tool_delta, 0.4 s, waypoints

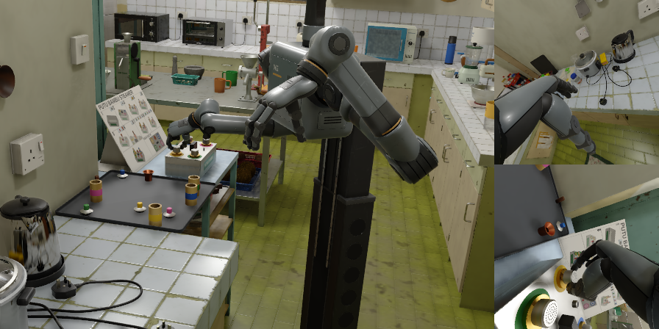R -241 675 2101, -14 85 51, -99 -8 -13, 12, tips 17 26 123, 25 64 125, 6 45 63, -14 42 57. L 76 333 1119, 0 100 0, 92 0 38, 96, tips 17 13 122, 29 -106 123, 6 -107 125, -18 -107 121. Base. Camera 791, 2 33 94, 100 -5 0

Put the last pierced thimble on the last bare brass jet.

R503499505500500500488t503518495i499482494m500500500r500500500 L499501501 B500500500
